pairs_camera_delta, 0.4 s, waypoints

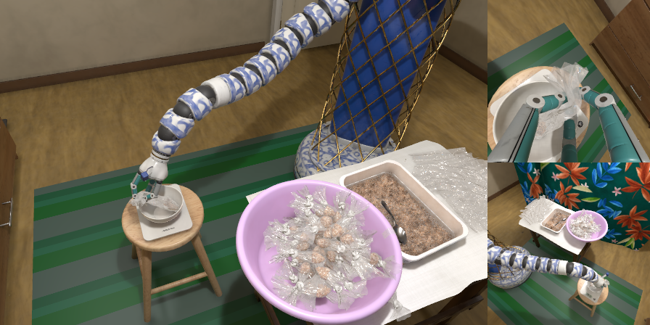R -330 118 1183, -42 87 27, -72 -50 48, 4, tips 0 -5 144, 11 6 147, -10 7 147. Camera 1507, 3 -71 -70

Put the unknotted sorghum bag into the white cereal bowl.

position x=+0 y=+1 z=+1 rotation rx=-0.1 ry=+0.0 rz=+0.0 grip=-4 thumb thumb_x=+0 thumb_y=+6 thumb_z=-3 index index_x=-11 index_y=-6 index_z=-7 middle middle_x=+10 middle_y=-7 middle_z=-6
